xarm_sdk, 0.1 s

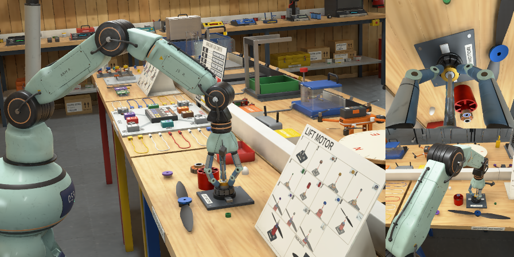R 576 -146 61, -1 0 -100, -88 48 1, 30, tips 0 -22 147, 20 12 147, -20 12 147. Base. Camera 602 -1868 662, -6 97 -25, 100 5 -6
arm.set_servo_cartesian([576.3, -146.4, 60.5, 179.6, -0.1, -118.4])
arm.set_gripper_position(178)
arm.move_thumb(0.0, -21.8, 146.7)
arm.move_index(19.9, 12.1, 146.7)
arm.move_middle(-20.2, 12.0, 146.8)
base.move(0.0, 0.0, 0.0)

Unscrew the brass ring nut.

arm.set_servo_cartesian([576.4, -146.4, 60.3, 179.7, -0.4, -126.5])
arm.set_gripper_position(209)
arm.move_thumb(0.0, -25.9, 146.7)
arm.move_index(22.9, 14.1, 146.7)
arm.move_middle(-23.7, 13.5, 146.8)
